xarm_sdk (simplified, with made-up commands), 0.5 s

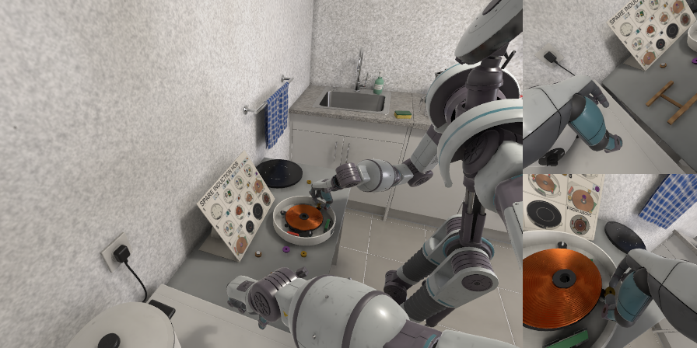R 453 -148 833, 2 3 -100, 77 -63 -1, 9, tips 24 36 133, 27 75 135, 9 56 79. L 521 501 955, 1 0 -100, -95 31 -1, 50, tips 21 -10 153, 21 -106 155, 8 -54 93. Base. Camera 301 879 1702, 33 -76 -56, -93 -37 -4
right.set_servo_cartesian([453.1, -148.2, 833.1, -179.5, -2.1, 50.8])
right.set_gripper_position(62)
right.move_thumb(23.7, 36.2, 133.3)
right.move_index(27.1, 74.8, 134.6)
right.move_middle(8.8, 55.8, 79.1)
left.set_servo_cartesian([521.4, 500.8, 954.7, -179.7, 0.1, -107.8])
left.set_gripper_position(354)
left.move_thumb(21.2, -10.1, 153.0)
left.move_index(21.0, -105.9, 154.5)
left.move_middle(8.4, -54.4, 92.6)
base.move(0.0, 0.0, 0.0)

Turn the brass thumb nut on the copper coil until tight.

right.set_servo_cartesian([451.1, -146.5, 832.1, -179.8, -1.1, 36.3])
right.set_gripper_position(0)
right.move_thumb(24.6, 40.8, 130.9)
right.move_index(27.7, 70.6, 132.8)
right.move_middle(8.9, 55.9, 79.1)
left.set_servo_cartesian([521.6, 500.5, 954.8, -179.7, 0.1, -107.8])
left.set_gripper_position(353)
left.move_thumb(21.2, -10.4, 153.0)
left.move_index(21.0, -106.1, 154.5)
left.move_middle(8.4, -54.0, 91.8)
base.move(0.0, -0.1, 0.0)
